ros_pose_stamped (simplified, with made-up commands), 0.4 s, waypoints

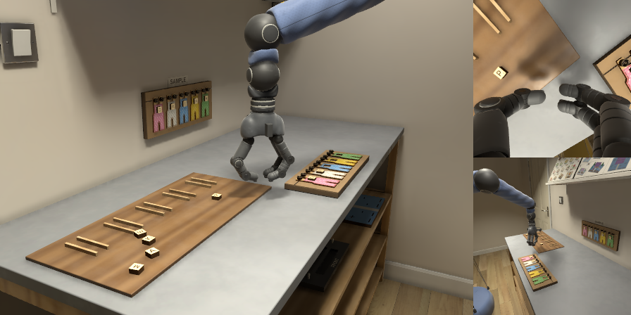R 770 -327 58, -1 0 -100, -64 -77 1, 20, tips 0 -22 159, 15 20 160, -15 20 160. Base. Camera 283 590 418, 50 -82 -28, -85 -52 1
pose: {position: {x: 0.7696, y: -0.3270, z: 0.0575}, orientation: {x: 0.940, y: -0.342, z: -0.003, w: 0.004}}
gripper: {position: 0.0202}
thumb: {thumb_x: 0.0000, thumb_y: -0.0222, thumb_z: 0.1589}
index: {index_x: 0.0152, index_y: 0.0205, index_z: 0.1599}
middle: {middle_x: -0.0152, middle_y: 0.0205, middle_z: 0.1599}
base: {forward: 0.0000, left: 0.0000, turn_left: 0.000}

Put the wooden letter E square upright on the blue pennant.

pose: {position: {x: 0.8081, y: -0.2103, z: 0.0573}, orientation: {x: 0.842, y: -0.540, z: -0.001, w: 0.002}}
gripper: {position: 0.0207}
thumb: {thumb_x: 0.0000, thumb_y: -0.0224, thumb_z: 0.1588}
index: {index_x: 0.0152, index_y: 0.0210, index_z: 0.1607}
middle: {middle_x: -0.0152, middle_y: 0.0207, middle_z: 0.1600}
base: {forward: 0.0001, left: 0.0001, turn_left: 0.001}
